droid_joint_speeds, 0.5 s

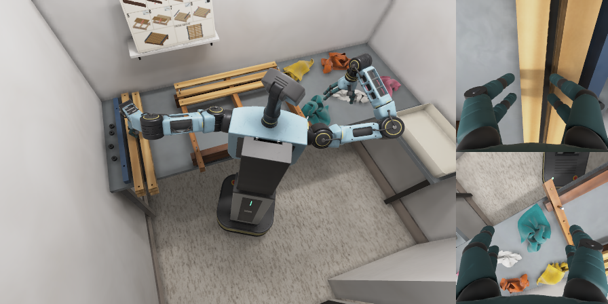R joints 144 80 -116 116 -69 110 128, 362 -349 316, 0 0 -100, 0 100 0, 112, tips 19 -66 131, 19 66 131, -19 66 131, -19 -66 131. L joints 64 126 -99 85 110 -62 -109, 109 695 72, 0 0 -100, -47 88 0, 53, tips 18 34 131, 19 -34 131, -19 -34 131, -19 34 131. Torso joints 680. Base. Camera -550 83 1245, 47 7 -88, 17 -98 2

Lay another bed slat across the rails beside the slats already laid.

[0.00, 0.00, 0.00, 0.00, 0.00, 0.00, 0.00, 0.00, 0.000, 0.000, 0.000, 0.000, 0.000, 0.000, 0.000, 0.000, 0.000, 0.000, 0.000, 0.000, 0.05, -0.09, -0.18, -0.05, 0.01, 0.14, -0.01, 0.53, 0.000, 0.000, 0.000, 0.000, 0.000, 0.000, 0.000, 0.000, 0.000, 0.000, 0.000, 0.000, 0.000, 0.000, 0.000, 0.000]
